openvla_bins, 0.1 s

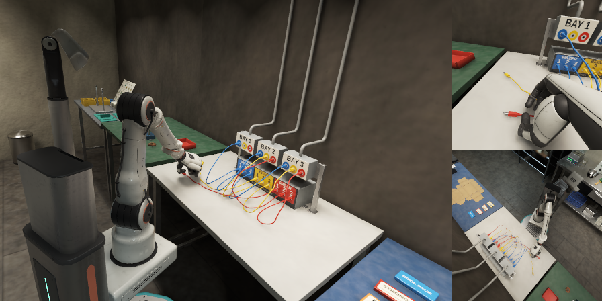R -222 125 1486, -30 67 68, 88 -9 47, 4, tips 24 48 154, 25 85 157, 8 61 105, -14 57 94, -30 55 85. Base. Camera 686, 9 -93 -35

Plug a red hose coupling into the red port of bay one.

127 130 130 128 128 128 8 128 128 128 128 128 128 128 128 128 128 128 128 128 128 128 128 128 128
